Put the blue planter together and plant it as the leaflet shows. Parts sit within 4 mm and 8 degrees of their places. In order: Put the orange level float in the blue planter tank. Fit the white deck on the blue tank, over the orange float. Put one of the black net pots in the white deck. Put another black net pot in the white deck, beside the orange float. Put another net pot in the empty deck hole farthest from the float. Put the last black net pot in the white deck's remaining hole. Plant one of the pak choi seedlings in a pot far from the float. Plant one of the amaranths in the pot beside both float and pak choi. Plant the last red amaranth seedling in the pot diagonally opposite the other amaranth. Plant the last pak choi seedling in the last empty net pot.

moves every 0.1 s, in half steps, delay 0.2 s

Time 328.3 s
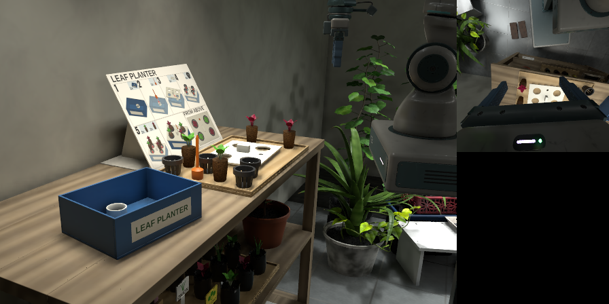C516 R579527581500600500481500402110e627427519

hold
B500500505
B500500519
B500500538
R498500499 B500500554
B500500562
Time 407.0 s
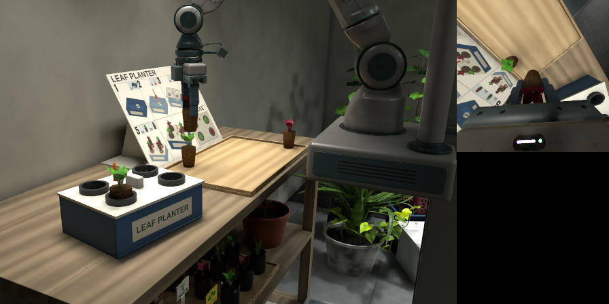C516 R474555527500600500545500411039e542441532

R454488407
R454490407500502500500
R454492407500504500500
R452494406
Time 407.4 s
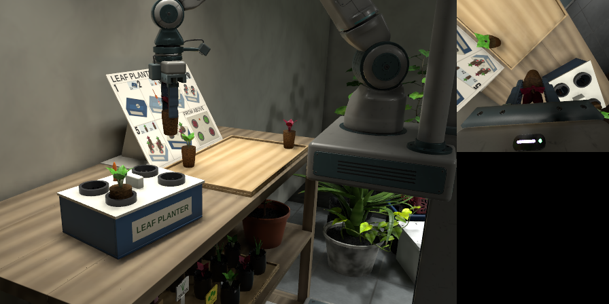C516 R464552507500600500544500410039e536446524

R454494407
R454496407500502500500
R452500406
R452504406499502502500
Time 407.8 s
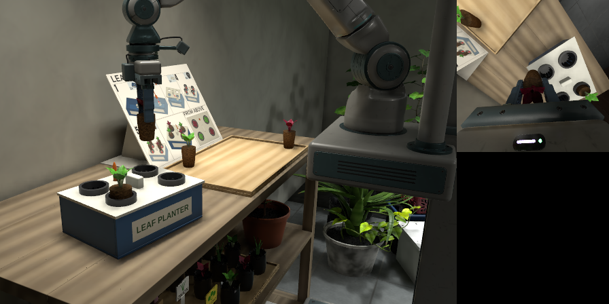C516 R453551486500600500542500409039e527454514

R454508407499502502500
R455514410
R462524419500502500500
R468532433
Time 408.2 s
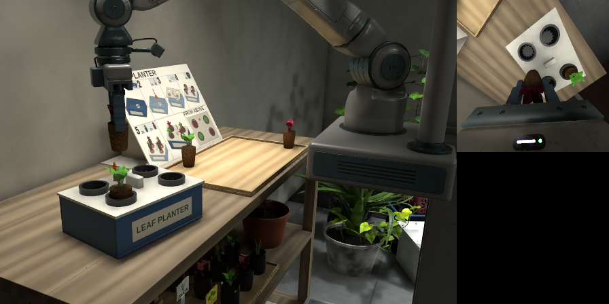C516 R443552466500600500540500409039e518467502

R479534458
R487530479
R494520493
R499510497
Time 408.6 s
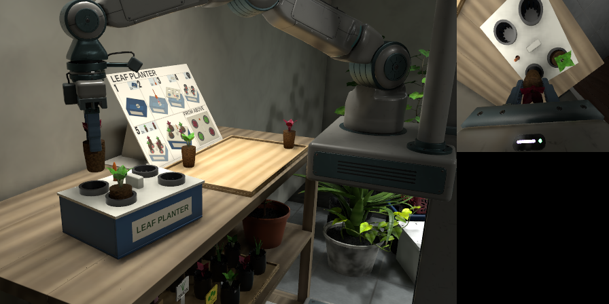C516 R436558451501600500540500408039e512483492

R502504501
R502502501
hold
hold
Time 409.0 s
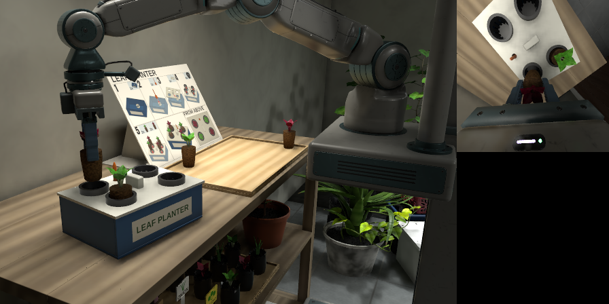C516 R435561450500600500540500408039e511486491

hold
R500512500
R499528502
R499544502
R500550500
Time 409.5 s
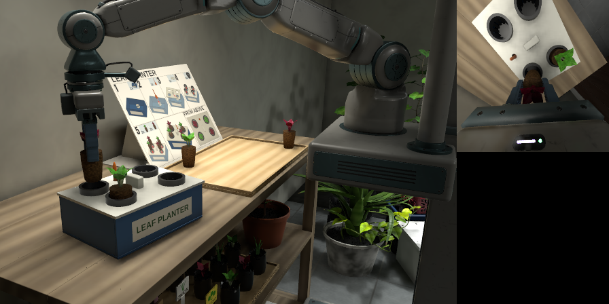C516 R435562450500600500540500408039e511486491

R500544500499500502500
R500532500
R500518500
R500510500
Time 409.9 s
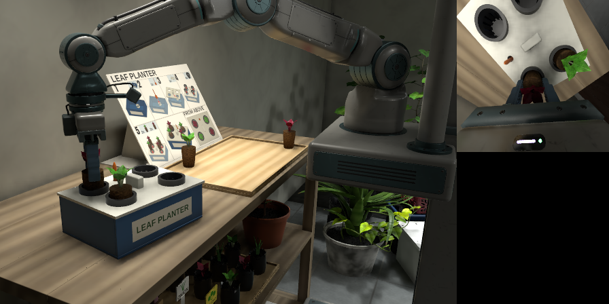C516 R435572450500600500540500408039e509490491

R500504500
R500500500500500500521
hold
hold
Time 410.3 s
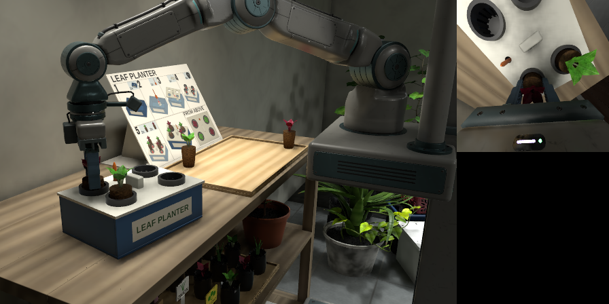C516 R435575450500600500540500408039e509491491

hold
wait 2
R499486502
R501468503
R502442501
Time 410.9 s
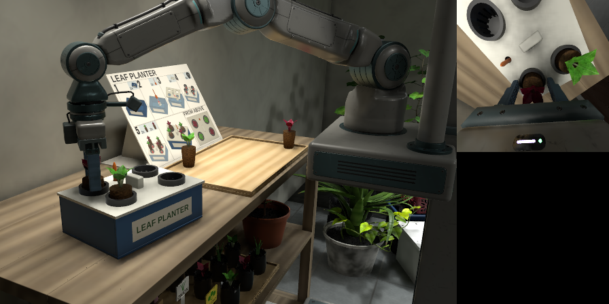C516 R435575450500600500540500408060e509491491

R505424504
R516424523
R533438548
R549456568
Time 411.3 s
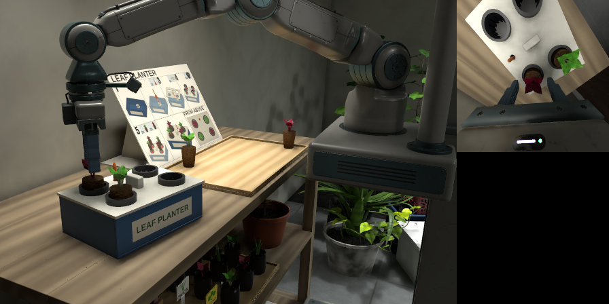C516 R435564450500600500540500408060e511485492

R559472579
R564484583
R563490585
R563494585
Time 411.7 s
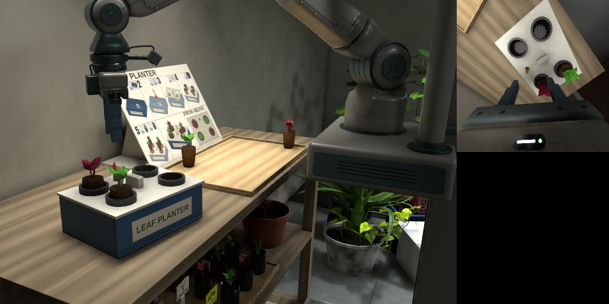C516 R445554464499600500540500408060e519466502

R565496586
R565498584
R563500585
R563502585
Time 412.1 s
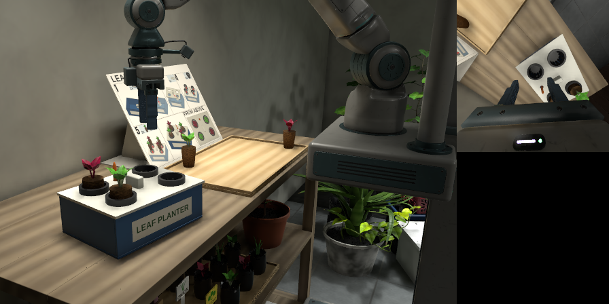C516 R459552482499600499540500408060e530451512

R563502585
R563504585
R563504585
R564506583
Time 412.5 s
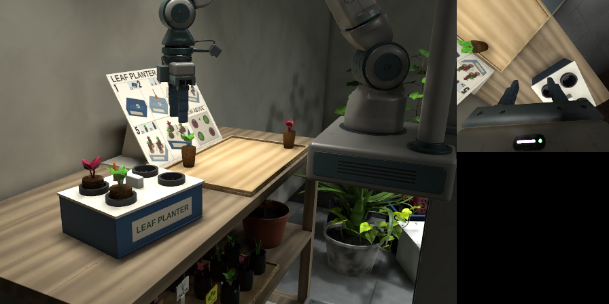C516 R473553501499600500540500408060e541442521

R564506583
R563508585
R561508584
R562508582
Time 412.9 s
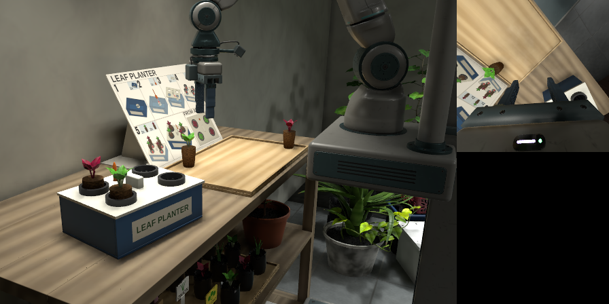C516 R489554521499600500540500408060e554435529

R564508583
R563510585
R561510584
R562510582
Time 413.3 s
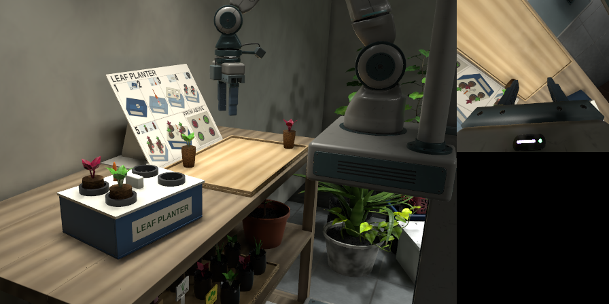C516 R501556537499600500540500408060e561433533

R562512582
R562512582
R563514585
R561514584
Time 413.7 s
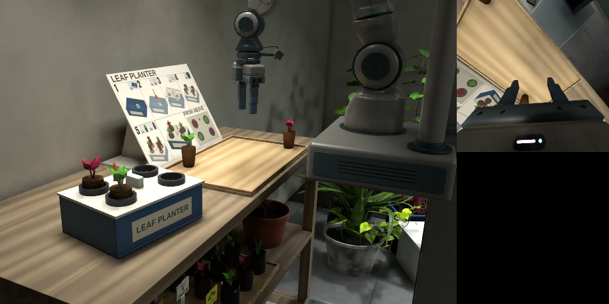C516 R514558556499600500540500408060e567431537

R562514582
R562514582
R562516582500500500500
R559518583
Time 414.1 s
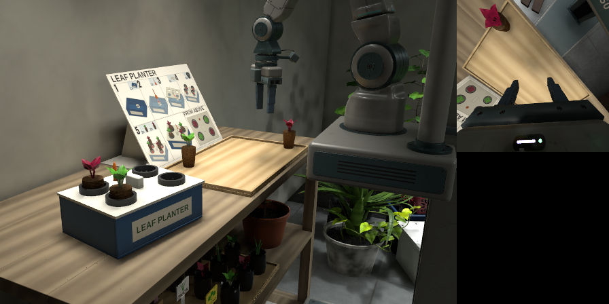C516 R528561574499600500540500408060e570431543

R560520582
R555522573
R547520562
R532520545
